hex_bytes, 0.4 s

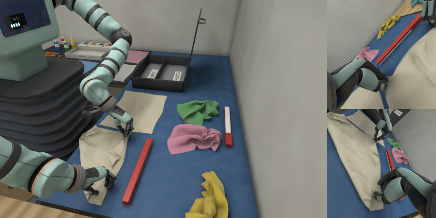R -184 515 319, 0 100 0, 73 0 68, 20, tips 13 26 103, 18 59 105, 4 58 104. L -144 499 540, 2 100 -1, -97 3 22, 0, tips 12 -33 104, 18 -39 105, 6 -38 105. Base. Camera 527, 0 58 81, 100 0 0

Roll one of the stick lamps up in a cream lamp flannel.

7FE7FC801800800800FFF80A8937CF7F57897E48007BD7F1800800800800800800FFF800800800800800800800800800800800800
